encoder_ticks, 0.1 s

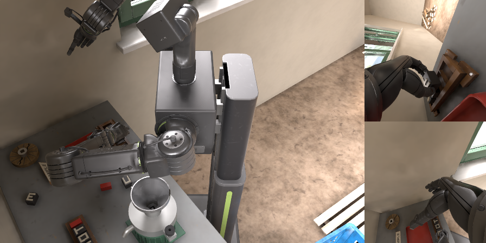R joints -6 147 37 131 -75 74 -8, 430 -209 458, 62 23 -75, 3 -96 -26, 81, tips 13 -10 103, 18 89 104, 3 90 105, -11 90 102, -24 88 86. L joints 83 6 -128 100 10 6 12, 323 -156 57, 29 -55 -79, 80 59 -11, 35, tips 13 -14 104, 20 -62 105, 6 -62 105, -9 -35 47, -18 -35 43. Torso joints 730. Base. Camera 48 771 1170, 1 -67 -74, -100 -1 0
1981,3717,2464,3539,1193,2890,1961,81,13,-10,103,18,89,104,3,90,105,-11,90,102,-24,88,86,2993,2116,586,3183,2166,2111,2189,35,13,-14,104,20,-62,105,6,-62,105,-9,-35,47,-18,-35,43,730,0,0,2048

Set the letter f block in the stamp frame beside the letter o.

1981,3717,2465,3539,1193,2890,1961,81,13,-10,103,18,89,104,3,90,105,-11,90,102,-24,88,86,2986,2116,586,3177,2164,2112,2186,20,14,-33,100,19,-52,103,5,-52,102,-9,-35,47,-18,-35,43,730,0,0,2048
